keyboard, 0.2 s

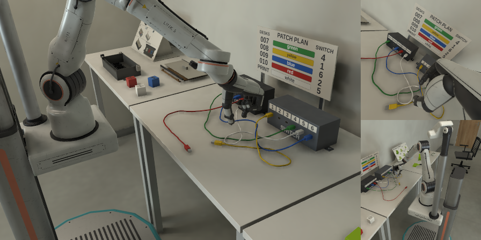R 164 545 1038, -2 99 12, 81 -6 59, 22, tips 21 36 176, 21 97 178, 9 62 105, -14 57 94, -30 56 84. Base. Camera 663, -3 47 88, 100 7 0

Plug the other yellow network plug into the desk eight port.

> a7 f7 s4 k1 q8 j1
